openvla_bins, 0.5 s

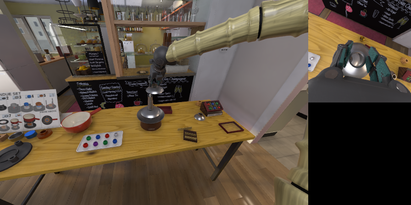R 1 -141 705, -17 36 92, 96 -16 24, 47. Base. Camera 1445, 0 -85 -53

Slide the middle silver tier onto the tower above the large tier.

105 167 145 128 121 124 84 128 128 128
